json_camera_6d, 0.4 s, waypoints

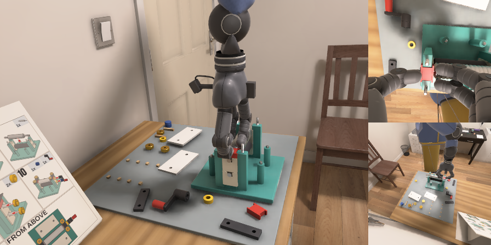R 103 59 652, 8 92 38, 41 -37 83, 21, tips 0 -25 159, 15 19 160, -15 19 160. Camera 429, -8 -92 -38
{"arm": {"position": [0.103, 0.059, 0.652], "rotation": [-0.908, -0.091, 0.408, 0.411, -0.373, 0.832], "gripper": 0.021, "thumb": [0.000, -0.025, 0.159], "index": [0.015, 0.019, 0.160], "middle": [-0.015, 0.019, 0.160]}}

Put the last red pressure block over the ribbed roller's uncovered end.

{"arm": {"position": [0.103, 0.058, 0.652], "rotation": [-0.908, -0.091, 0.408, 0.411, -0.373, 0.832], "gripper": 0.035, "thumb": [0.000, -0.031, 0.159], "index": [0.015, 0.028, 0.160], "middle": [-0.015, 0.027, 0.160]}}
